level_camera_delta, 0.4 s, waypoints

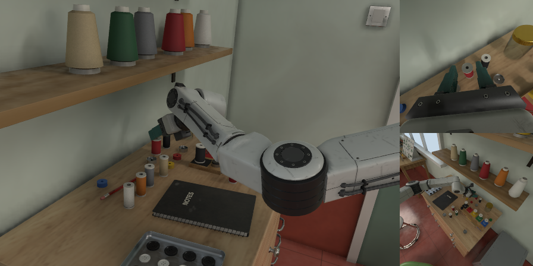R -91 356 895, -55 58 60, 74 0 68, 44. Base. Camera 1281, 3 36 93, 100 -7 0

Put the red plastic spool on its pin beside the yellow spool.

R490539512500501500500 B500500500
